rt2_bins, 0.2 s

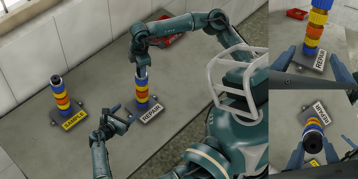R 482 -2 257, 0 0 -100, -86 51 0, 38. L 466 118 124, 10 -96 -26, -99 -10 1, 76. Base. Camera -141 746 1375, 41 -46 -79, -78 -62 -4

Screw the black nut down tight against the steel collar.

0 128 128 128 128 127 45 190 128 128 128 128 128 128 80 128 128 128
